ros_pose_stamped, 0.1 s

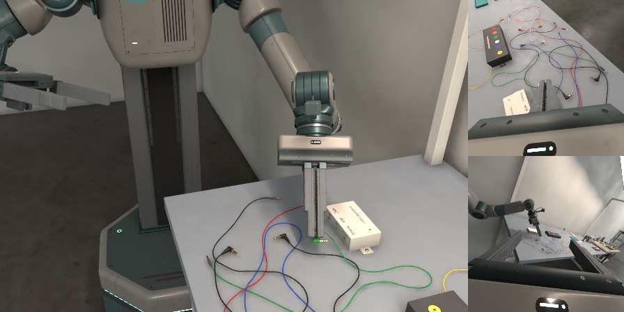R 540 -172 214, 53 85 -7, 81 -48 34, 128. L 793 202 42, 67 -18 -72, -25 -97 0, 5. Camera 1389 -68 564, -85 18 -50, 21 98 0
right_pose: {position: {x: 0.5401, y: -0.1724, z: 0.2137}, orientation: {x: -0.569, y: -0.459, z: -0.644, w: 0.224}}
right_gripper: {position: 0.1280}
left_pose: {position: {x: 0.7928, y: 0.2020, z: 0.0421}, orientation: {x: 0.919, y: -0.119, z: 0.373, w: 0.047}}
left_gripper: {position: 0.0046}

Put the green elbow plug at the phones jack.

right_pose: {position: {x: 0.5402, y: -0.1727, z: 0.2136}, orientation: {x: -0.569, y: -0.460, z: -0.644, w: 0.224}}
left_pose: {position: {x: 0.7886, y: 0.2112, z: 0.0375}, orientation: {x: 0.926, y: -0.026, z: 0.376, w: 0.009}}
left_gripper: {position: 0.0000}
